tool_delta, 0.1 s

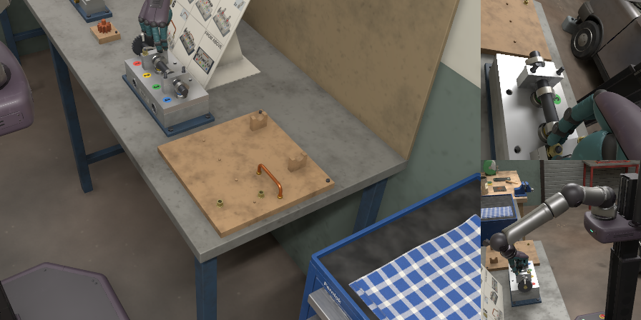R -183 854 1353, 0 100 -1, -16 -1 -99, 9, tips 8 34 124, 23 54 125, 12 63 128, -10 42 57, -22 41 51. Base. Camera 971, 2 69 73, 100 -3 0

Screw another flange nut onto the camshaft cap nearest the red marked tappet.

R498500501501499502509t503495500i500506500m500505499r500500501l501499501 B500500500
